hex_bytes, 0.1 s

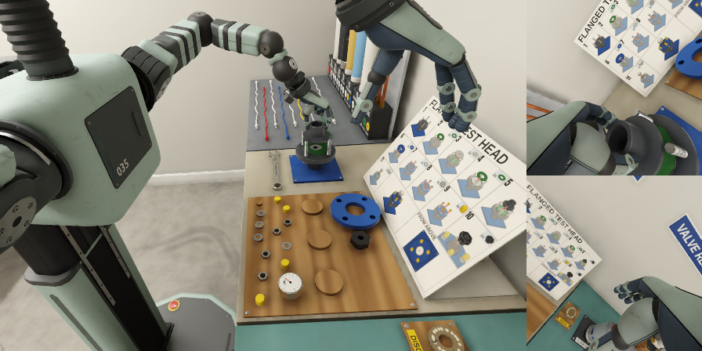R 147 146 297, 0 100 0, 99 0 -11, 81, tips 13 -10 103, 18 89 104, 3 90 105, -11 90 102. L 143 419 817, 0 100 1, -100 0 -1, 41, tips 13 -10 105, 20 -64 105, 6 -63 105, -8 -36 47. Base. Camera 573, -4 59 81, 100 6 0

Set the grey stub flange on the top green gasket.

80080080080080080000080080080080080080080080080080080080080C7F9862800800800AC9800800800800800800800800800800800800800800800
